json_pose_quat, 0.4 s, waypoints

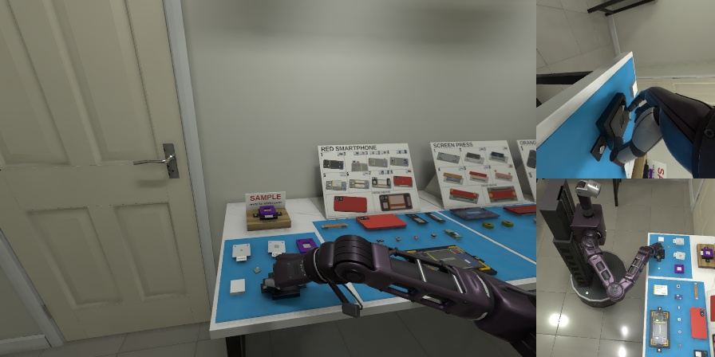R 478 -104 17, 63 0 -78, 0 100 0, 32, tips 13 9 92, 12 71 95, 6 38 53, -9 36 47, -18 35 43. Base. Camera 142 -16 407, 93 -14 -35, -15 -99 0
{"arm": {"position": [0.478, -0.104, 0.017], "rotation": [0.332, 0.001, 0.943, -0.001], "gripper": 0.032, "thumb": [0.013, 0.009, 0.092], "index": [0.012, 0.071, 0.095], "middle": [0.006, 0.038, 0.053], "ring": [-0.009, 0.036, 0.047], "little": [-0.018, 0.035, 0.043]}, "base": [0.000, 0.000, 0.000]}

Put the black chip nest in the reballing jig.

{"arm": {"position": [0.478, -0.104, 0.021], "rotation": [0.333, -0.002, 0.943, 0.003], "gripper": 0.034, "thumb": [0.013, 0.008, 0.093], "index": [0.013, 0.071, 0.094], "middle": [0.006, 0.037, 0.056], "ring": [-0.009, 0.035, 0.049], "little": [-0.018, 0.035, 0.044]}}
